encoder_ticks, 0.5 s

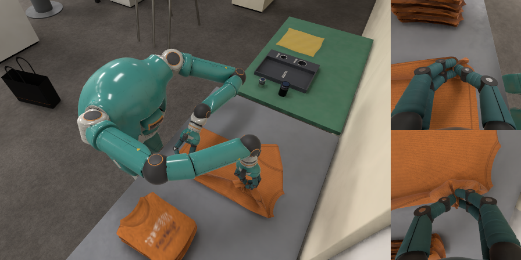R joints 121 37 -81 66 94 -85 56, 631 -35 103, 13 1 -99, 99 -2 13, 0, tips 0 -6 143, 12 6 144, -12 7 145. L joints 86 54 -65 135 -113 46 -78, 335 -72 57, -1 -76 -66, -100 -1 2, 0, tips 0 5 142, 12 -7 145, -12 -5 144. Torso joints 384. Base. Camera 710 -526 1000, -34 53 -78, 84 54 0
3421,2471,1132,2798,3113,1082,2690,0,0,-6,143,12,6,144,-12,7,145,3023,2661,1304,3585,759,2575,1156,0,0,5,142,12,-7,145,-12,-5,144,384,0,0,2048

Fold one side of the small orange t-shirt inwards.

3402,2427,1123,2788,3081,1114,2706,0,0,14,131,12,-9,137,-12,-9,137,2938,2706,1304,3587,737,2461,1081,0,0,-12,132,12,10,137,-12,9,137,384,0,0,2048
